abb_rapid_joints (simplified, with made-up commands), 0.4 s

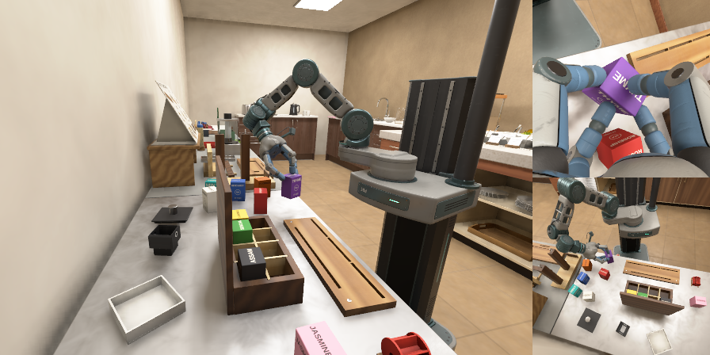R joints 85 -41 41 100 -66 66 -2, 352 -204 130, -17 68 -71, 97 24 0, 50, tips 0 -36 157, 23 0 153, 0 34 157, -23 0 154. Torso joints 573. Camera 870 507 376, -49 -82 -28, -86 51 2
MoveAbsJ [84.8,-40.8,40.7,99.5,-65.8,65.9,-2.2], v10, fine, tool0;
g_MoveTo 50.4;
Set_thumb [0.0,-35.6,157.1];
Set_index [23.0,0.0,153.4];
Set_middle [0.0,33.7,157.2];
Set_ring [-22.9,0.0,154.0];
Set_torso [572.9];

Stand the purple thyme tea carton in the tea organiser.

MoveAbsJ [88.3,-43.9,30.2,110.0,-64.5,53.2,9.6], v150, fine, tool0;
g_MoveTo 35.9;
Set_thumb [0.0,-28.1,155.0];
Set_index [22.9,0.0,153.5];
Set_middle [0.0,21.7,153.4];
Set_ring [-21.6,0.0,153.5];
